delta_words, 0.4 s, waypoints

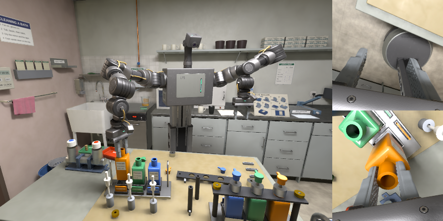R -195 358 647, 1 100 1, -54 1 -84, 26. L 461 291 964, 0 100 0, -100 0 -2, 60. Base. Camera 553, 0 25 97, 100 0 0

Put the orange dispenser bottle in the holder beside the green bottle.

R left 2 down 13 near 2 tipaway 2 tipright 3 close 7 L right 0 B500500500
